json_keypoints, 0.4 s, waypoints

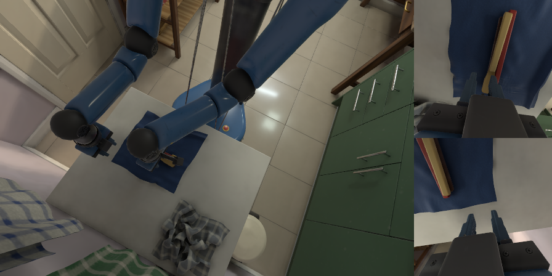R 590 -202 840, 0 0 -100, 100 0 0, 34. L 548 -24 837, 0 0 -100, -100 3 0, 27. Base. Camera 605 140 1521, -30 -6 -95, -45 89 8
{"right": {"points": [589.7, -201.7, 960.0, 562.9, -201.4, 839.9, 617.1, -201.6, 840.1]}, "left": {"points": [547.4, -24.1, 956.7, 523.8, -23.5, 836.6, 571.2, -25.2, 836.7]}, "base": [0.0, 0.0, 0.000]}

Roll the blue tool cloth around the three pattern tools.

{"right": {"points": [599.8, -175.4, 946.2, 573.1, -175.1, 826.1, 627.3, -175.3, 826.3]}, "left": {"points": [594.7, 50.3, 946.1, 567.9, 50.7, 826.0, 621.8, 50.5, 826.1]}, "base": [0.0, 0.2, 0.000]}
